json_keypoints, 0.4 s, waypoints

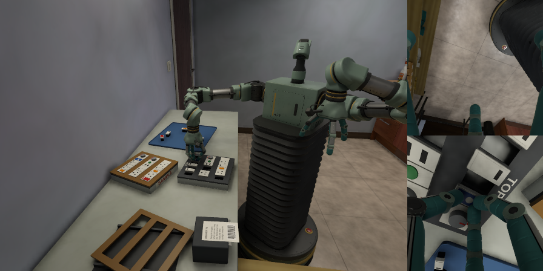R 512 -260 63, 1 0 -100, 52 -85 1, 10, tips 0 -25 146, 6 2 146, -7 2 146. L 354 280 295, 0 0 -100, 0 -100 0, 142, tips 0 82 147, 71 -41 147, -71 -41 147. Base. Camera 1161 497 658, -62 -65 -43, -72 69 -1
{"right": {"points": [510.0, -259.8, 182.7, 504.1, -246.8, 62.6, 519.4, -272.2, 62.8], "thumb": [0.0, -24.9, 145.8], "index": [6.1, 2.5, 146.1], "middle": [-6.5, 2.5, 146.0]}, "left": {"points": [354.0, 280.2, 415.0, 354.0, 198.9, 295.2, 353.9, 361.0, 294.9], "thumb": [0.0, 82.0, 146.6], "index": [71.1, -41.1, 146.5], "middle": [-71.1, -41.0, 146.5]}, "base": [0.0, 0.0, 0.000]}

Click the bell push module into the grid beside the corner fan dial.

{"right": {"points": [500.6, -273.0, 206.5, 493.0, -260.8, 86.5, 507.7, -286.4, 86.5], "thumb": [0.0, -25.2, 146.4], "index": [6.8, 3.3, 146.7], "middle": [-6.4, 3.3, 146.6]}, "left": {"points": [358.1, 279.3, 414.4, 357.6, 198.2, 294.4, 357.6, 360.3, 294.3]}, "base": [0.0, 0.1, 0.000]}
